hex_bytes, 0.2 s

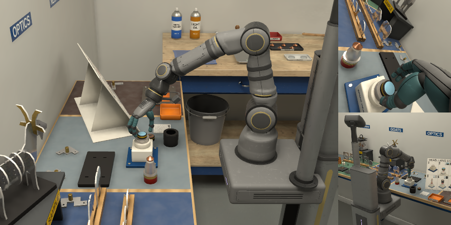R -82 683 1151, 1 100 -3, -85 -1 -52, 47, tips 13 10 104, 18 69 106, 4 69 105. Base. Camera 1648, 1 47 88, 100 -1 0

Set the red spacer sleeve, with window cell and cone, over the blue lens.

9418427A57C0A1D9593CC8007C080080084D800800840800800800800
